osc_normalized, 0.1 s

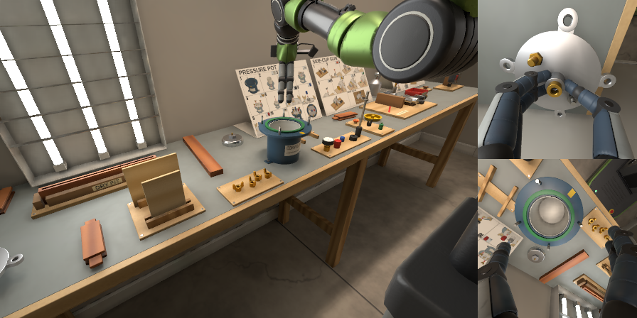R 463 -334 242, 0 0 -100, -74 67 0, 126, tips 0 -80 142, 12 79 144, -12 79 144. L 432 475 66, 6 1 -100, -100 2 -6, 17, tips 0 17 143, 12 -17 146, -12 -17 146. Base. Camera -69 184 428, 73 -47 -50, -56 -83 -4

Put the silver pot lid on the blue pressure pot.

[0.000, 0.000, 0.000, 0.000, 0.000, 0.000, -1.00, 0.000, 0.000, 0.000, 0.000, 0.000, 0.000, 0.000, 0.000, 0.000, 0.005, -0.018, 0.008, 0.011, -0.017, 0.187, 0.96, 0.000, 0.000, 0.000, 0.000, 0.000, 0.000, 0.000, 0.000, 0.000, 0.000, 0.000, 0.000]
